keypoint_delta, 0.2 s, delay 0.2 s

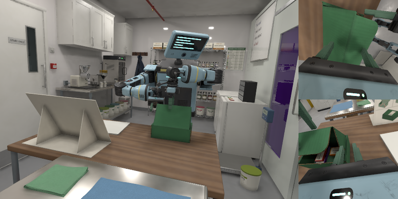R 44 276 1201, -14 41 -90, -99 0 15, 26. L 150 227 1134, 3 100 9, 25 -9 96, 86. Base. Camera 1280, 1 17 99, 100 -4 0

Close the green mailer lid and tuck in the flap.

R447469485535552536534551521 L502510507501499505498500496 B500500500
